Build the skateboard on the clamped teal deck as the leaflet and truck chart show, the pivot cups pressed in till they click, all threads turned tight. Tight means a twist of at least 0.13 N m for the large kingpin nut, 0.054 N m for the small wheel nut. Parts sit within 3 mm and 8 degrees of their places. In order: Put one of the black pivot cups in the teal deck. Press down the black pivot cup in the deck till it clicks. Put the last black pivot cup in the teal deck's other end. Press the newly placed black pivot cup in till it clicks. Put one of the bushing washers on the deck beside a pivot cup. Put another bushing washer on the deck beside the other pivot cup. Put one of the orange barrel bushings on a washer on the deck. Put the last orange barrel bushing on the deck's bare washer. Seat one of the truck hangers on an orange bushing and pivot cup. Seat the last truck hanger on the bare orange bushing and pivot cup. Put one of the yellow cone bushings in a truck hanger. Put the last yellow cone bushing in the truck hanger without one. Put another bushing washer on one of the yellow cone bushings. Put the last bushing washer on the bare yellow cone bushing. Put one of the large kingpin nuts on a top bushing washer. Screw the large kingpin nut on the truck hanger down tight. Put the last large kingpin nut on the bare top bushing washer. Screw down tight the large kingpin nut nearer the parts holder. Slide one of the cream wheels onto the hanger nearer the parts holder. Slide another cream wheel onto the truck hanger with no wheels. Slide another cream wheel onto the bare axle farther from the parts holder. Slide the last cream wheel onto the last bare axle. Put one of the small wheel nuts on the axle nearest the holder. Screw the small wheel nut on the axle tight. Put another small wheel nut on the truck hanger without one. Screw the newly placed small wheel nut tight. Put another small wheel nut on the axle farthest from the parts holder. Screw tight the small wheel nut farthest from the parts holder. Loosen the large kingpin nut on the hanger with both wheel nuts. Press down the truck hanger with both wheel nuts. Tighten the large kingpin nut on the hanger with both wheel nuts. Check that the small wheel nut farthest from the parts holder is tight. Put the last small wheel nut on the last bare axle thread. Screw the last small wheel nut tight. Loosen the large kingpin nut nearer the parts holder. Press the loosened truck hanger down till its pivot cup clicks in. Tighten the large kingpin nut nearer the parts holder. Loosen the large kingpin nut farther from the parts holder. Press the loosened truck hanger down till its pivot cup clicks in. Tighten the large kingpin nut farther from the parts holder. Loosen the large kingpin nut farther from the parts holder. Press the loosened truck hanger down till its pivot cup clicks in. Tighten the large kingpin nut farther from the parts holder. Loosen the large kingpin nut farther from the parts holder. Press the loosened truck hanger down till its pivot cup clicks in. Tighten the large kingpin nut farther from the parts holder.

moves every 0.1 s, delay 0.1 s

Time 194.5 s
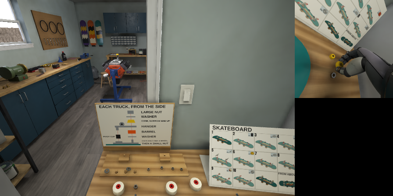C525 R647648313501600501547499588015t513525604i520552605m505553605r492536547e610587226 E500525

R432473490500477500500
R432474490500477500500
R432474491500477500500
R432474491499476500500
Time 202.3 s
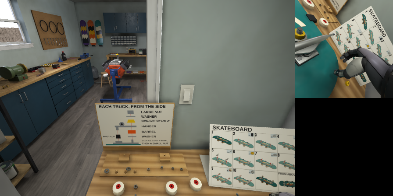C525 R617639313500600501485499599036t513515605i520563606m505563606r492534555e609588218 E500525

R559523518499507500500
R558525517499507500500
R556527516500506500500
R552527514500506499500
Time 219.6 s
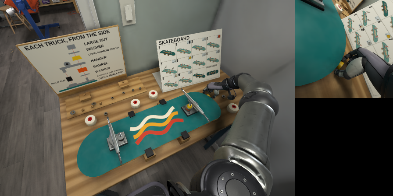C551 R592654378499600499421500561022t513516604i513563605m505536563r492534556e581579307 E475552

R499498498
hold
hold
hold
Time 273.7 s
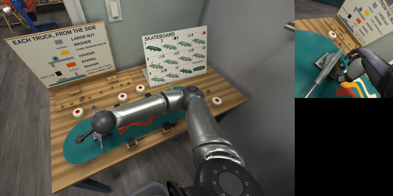C551 R453630317493600498457499590023t513515591i513564591m505536559r492535552e538590322 E475552

R499494499
R499485499r500500501
R499475499
R500471499e498487503
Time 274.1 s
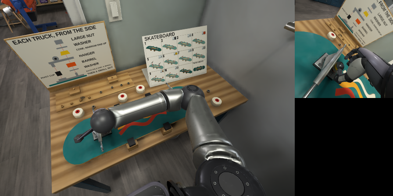C551 R453628317493600498457499590023t514515590i513564591m505536562r492534555e538589322 E475552

R500474499e497490502
hold
hold
R499498499
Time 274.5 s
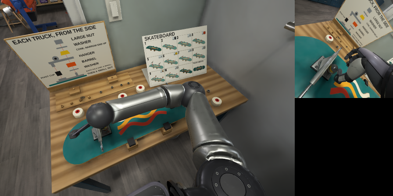C551 R453620317493600498457499590023t514515590i513564591m505536562r492534555e537585323 E475552

R499499499
hold
B500501500
B503507500
B507519500
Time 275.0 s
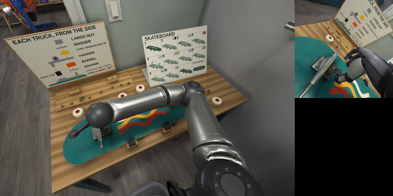C551 R452620317493600498457499590023t514515590i513564591m505536562r492534555e537585323 E475552

B512532500
B516544500
B519553500
B521558500
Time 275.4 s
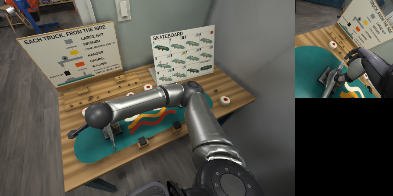C551 R452620317493600498457499590023t514515590i513564591m505536562r492534555e539585323 E475552

B522559500
B521557500
B519552500
B516543500
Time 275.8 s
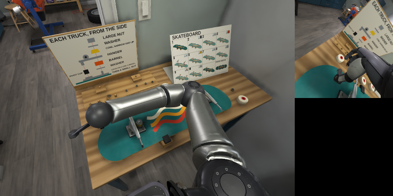C551 R453620317493600498457499590023t514515590i513564591m505536562r492534555e541585323 E475552

B512531500
B506518500
hold
hold
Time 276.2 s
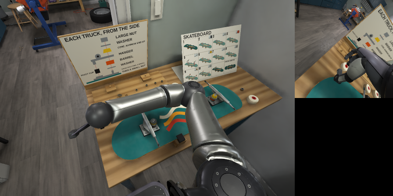C551 R453620317493600498457499590023t514515590i513564591m505536562r492534555e539585323 E475552

hold
hold
hold
hold
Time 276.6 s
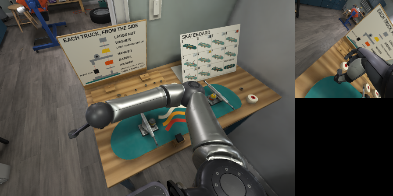C551 R453620317493600498457499590023t514515590i513564591m505536562r492534555e537585323 E475552

hold
hold
R502508519499494500500
R504516539497489499500
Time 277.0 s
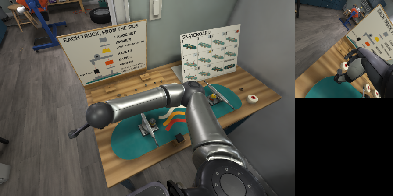C551 R453620317493600498456499590023t514515590i513564591m505536562r492534555e537585323 E475552

R506523555496484499500e531503496
R508525560495483499500e525503496
R507525561496482499500e519505496
R507525561496482499500e510506497
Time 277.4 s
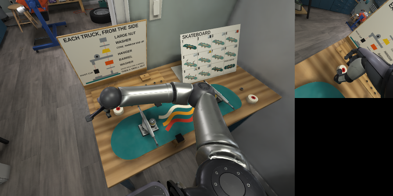C551 R454628334496600492442504581023t514515590i513564591m505536562r492534555e545586322 E475552

R507525560496482500500
R507525560496482500500
R507525560496482500500
R506524560496482499500e471509501
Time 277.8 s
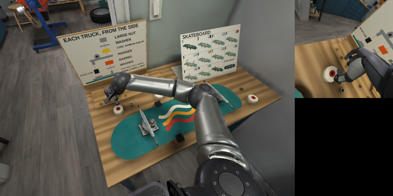C551 R457636354499599485426509567023t514515590i513564591m505536562r492534555e547587321 E475552

R506523557497483499500
R505521552497485499500
R504516539498488499500
R503509522
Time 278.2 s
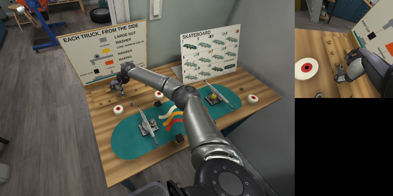C551 R459644373503598481415513551023t514515590i513564591m505536562r492534555e535590322 E475552

R501503508
R501500501501499500500
hold
hold
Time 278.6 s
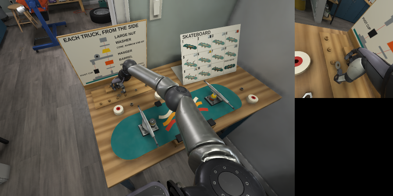C551 R460646377504598480413513547023t514515590i513564591m505536562r492534555e527590321 E475552

R496510500
R493520501
R493526500
R495525500
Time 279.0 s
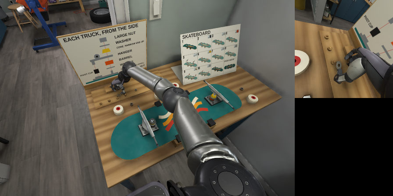C551 R458650377504598481413513547023t514515590i513564591m505536562r492534555e525591321 E475552

R498517499
hold
hold
hold
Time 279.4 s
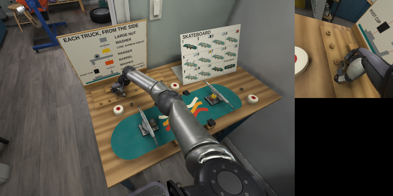C551 R458655377504598480413513547023t514515590i513564591m505536562r492534555e521593319 E475552

hold
Rt500505500i500495500
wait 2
Ri500495500
Rt500502500i500495500
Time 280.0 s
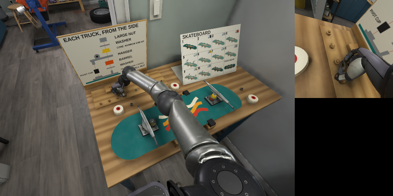C551 R458655377504598481413513547017t514519590i514560591m505536562r492534555e521593319 E475552

Ri501495500
Rt501502500i501495500
Rt501503500i501495500
R500499499t500501499i500499499
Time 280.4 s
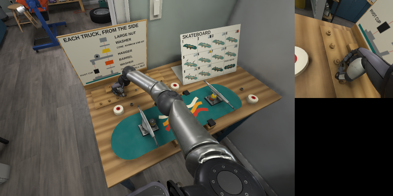C551 R458655377504598481413513547013t514521591i515555592m505536562r492534555e521593319 E475552

Rt500503498i500497498m500500498r500500498
Rt500504498i500496497m500500497
Rt500505499i501494498r500500497
R500496499t500503499i501495498m500500497
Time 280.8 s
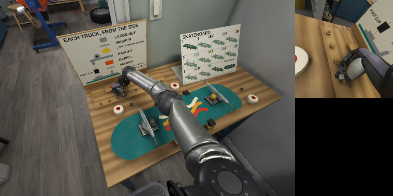C551 R458655377504598481413513547011t514522590i514555591m505536561r492534554e521593319 E475552

R500490499t500501500i501496499m500500497r500500498
R500483499r500500498
R500477499m500501498r500501498
R500470499
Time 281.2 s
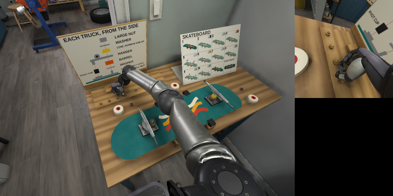C551 R458653377504598481413513547011t514522591i515555592m505536557r492534551e522592320 E475552

R499464498e511488505
R500466499
R500477498
R500489499
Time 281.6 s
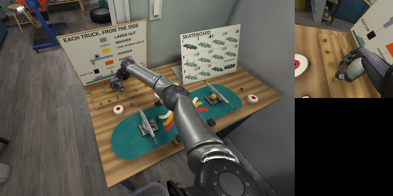C551 R458643378504598481413513547012t515522591i515555592m505537556r492535550e525589321 E475552

hold
hold
hold
hold
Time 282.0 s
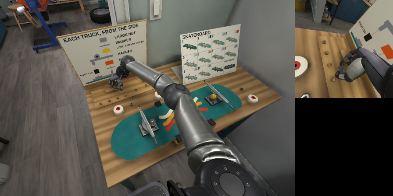C551 R458641378504598481413513547012t515522591i515555592m505537556r492535550e526588322 E475552

hold
hold
R500498498
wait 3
B500499500
B497493500
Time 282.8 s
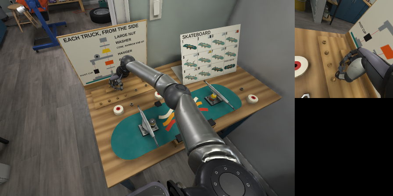C551 R458640377504598481413513547012t515522591i515555592m505537556r492535550e526588322 E475552

B493481500
B488468501
B484456501
B481447501
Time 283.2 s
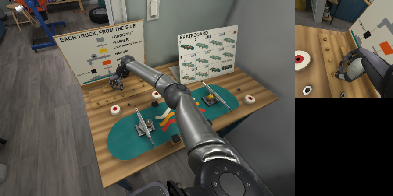C551 R459640377505598481413514547012t515522591i515555592m505537556r492535550e528587322 E475552

B480442500
B479441501
B480443501
B481449501
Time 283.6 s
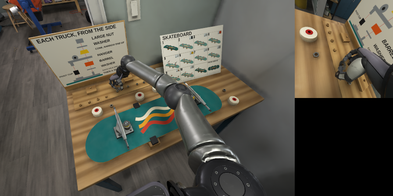C551 R458640377504598481413513547012t515522591i515555592m505537556r492535550e526588322 E475552

B485457500
B489469500
B494482500
hold
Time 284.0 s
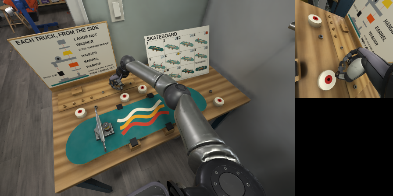C551 R457640377504598481413513547012t515522591i515555592m505537556r492535550e525588322 E475552

hold
hold
hold
hold
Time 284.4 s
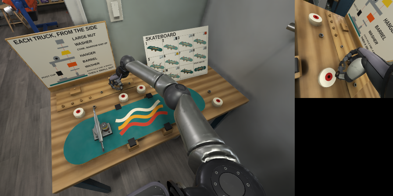C551 R458640377505598481413513547012t515522591i515555592m505537556r492535550e527587322 E475552

hold
hold
Rt498501499m500500501
hold
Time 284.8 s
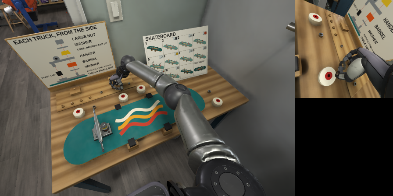C551 R458640377504598481413513547012t515522591i515555592m505537556r492535550e526588322 E475552

hold
R518493493502505500500
R537488487504509499500
R555483481506513499500t500501499i500496498
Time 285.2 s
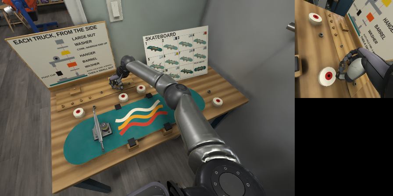C551 R459640377504598481413513548012t513522591i515555592m505537557r492535550e528587322 E475552

R563481477506514499500t501502499i501495497e583491489
R565480476506515500500m500500499e579488482
R565480476506515499500t500503499i501494497m500500498r500500499e574488475
R565479477506516499500t500504498r500501498e568486470
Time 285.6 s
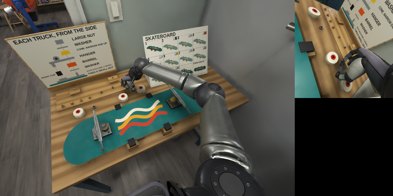C551 R478635372503599488422510562012t514522591i515555592m505537557r492535550e555585320 E475552

R565479477506516499500t500505498i501493497m500500498
R566479477506516499500m500500498r500501498
R566479477506515499500
R566479477506515499500
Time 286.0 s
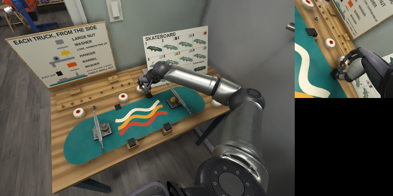C551 R500628365502600495435505576012t514522591i515555592m505537554r492536548e577580309 E475552

R565480478506515499500
R559484480506515499500
R552490482505513498500
R539502486504510499500
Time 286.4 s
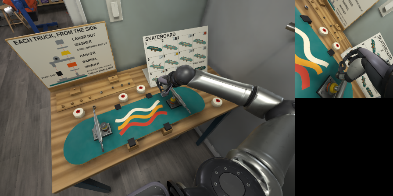C551 R521622358502600502449499586012t514522591i515555592m505537553r492536547e593573293 E475552

R526515491502506499500t500503499i501494498m500501499
R514517495t499501499i500496498m500501500
R505512498m500500502r500499502
Rm500499503
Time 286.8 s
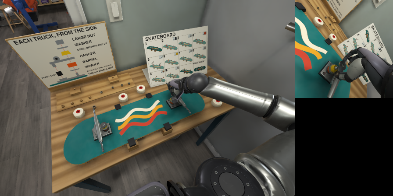C551 R532624355503600506456496590012t514522591i515555592m505538553r492536547e598571284 E475552

Rt500501499r500499502
Rm500499502r500500502
hold
hold
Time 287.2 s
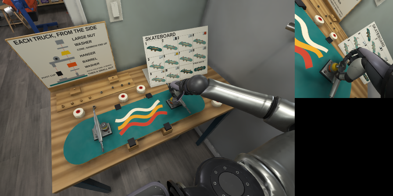C551 R533626354503600505457497590012t514522591i514555592m505537556r492535549e599571284 E475552

hold
R499500501
hold
hold
hold
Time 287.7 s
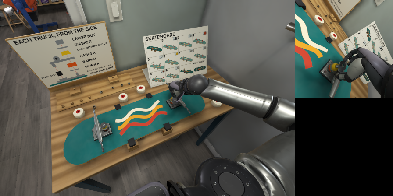C551 R533626355503600505457497590012t514522591i514555592m505537557r492535550e598571284 E475552

R499502499500501501500
R499503499500501502500
R499504498
R499504499
hold
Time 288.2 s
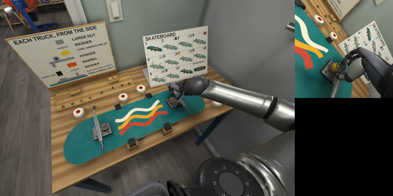C551 R533627355502600505457496590012t514522591i514555592m505537557r492535551e599571284 E475552

hold
hold
hold
R499500499501500501500
R499501499501500502500
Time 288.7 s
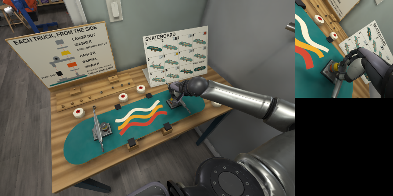C551 R532628355502600505457496590012t514522591i514555592m505537557r492535551e599571284 E475552

R499502499
R499503500
R499503500500500501500
hold
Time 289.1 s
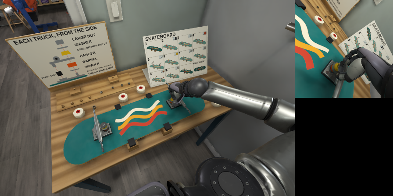C551 R532628355500600506458494590012t514522591i514555592m505537557r492535551e599571283 E475552

hold
hold
R499499499
hold
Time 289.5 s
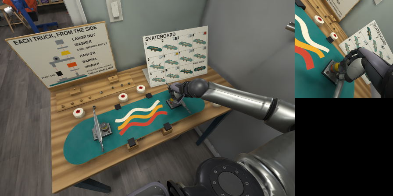C551 R532629355499600506458494590012t514522591i514555592m505537557r492535551e599571283 E475552

hold
hold
hold
hold
R499503498
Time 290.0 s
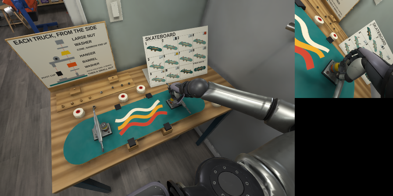C551 R532629354499600506458494590012t514522591i514555592m505537557r492535551e599571283 E475552

R499506498
R499506498
hold
R499501499t500502499i501495498
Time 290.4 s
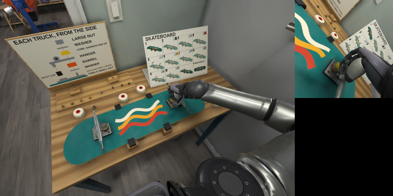C551 R532630354499600506458494590012t513522591i514555592m505537557r492535551e599571283 E475552

Rt500503499i501494498m500501499r500500499
Rm500501498r500500498
hold
Rt500501500i500497499m500499500r500500499
Rt500500499i500500499m500499501r500500501
